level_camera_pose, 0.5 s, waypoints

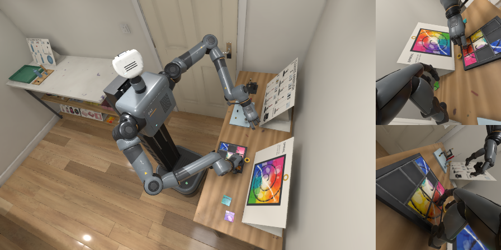R 106 1100 436, 36 92 -12, 47 -7 88, 32, tips 17 14 109, 27 79 109, 6 45 64, -13 42 57. L 224 982 658, 34 94 -1, -19 7 98, 36, tips 17 -10 114, 27 -82 115, 6 -44 75, -13 -41 66. Base. Camera 1120, -15 81 57, 98 19 0
R526775359536592488547493588032t500500500i500500500m500500500r500500500 L556745415534594499481507598036t500500500i500500500m500500500r500500500 B500500500

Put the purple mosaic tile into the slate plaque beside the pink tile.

R525769353536592488547493588038t500496505i500504506m500498508r500498507 L556746415534594499481507598036i500501500m500500499 B500500501
